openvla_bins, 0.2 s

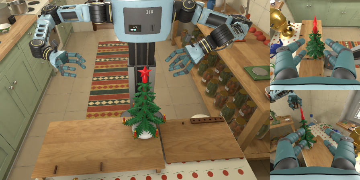R -251 -98 815, 89 42 -19, -43 62 -66, 50, tips 19 -33 131, 19 33 131, -19 33 131, -19 -33 131. L 157 -99 787, -80 49 35, -8 -66 75, 50, tips 19 33 131, 19 -33 131, -19 -33 131, -19 33 131. Base. Camera 948, -2 -74 -67

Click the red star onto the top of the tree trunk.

128 128 128 128 128 128 114 128 128 128 128 128 128 128 128 128 128 128 128 136 127 128 128 128 128 115 128 128 128 128 128 128 128 128 128 128 128 128 128 128 128
